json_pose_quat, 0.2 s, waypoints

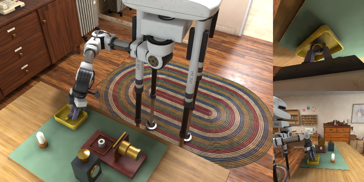R 601 -292 31, 29 -24 -93, 62 79 0, 26. Base. Camera 1250 322 946, -68 -30 -67, -40 92 0
{"arm": {"position": [0.601, -0.292, 0.031], "rotation": [0.181, 0.321, 0.927, -0.065], "gripper": 0.026}, "base": [0.000, 0.000, 0.000]}

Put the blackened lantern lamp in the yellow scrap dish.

{"arm": {"position": [0.602, -0.293, 0.030], "rotation": [0.176, 0.321, 0.928, -0.064], "gripper": 0.044}}
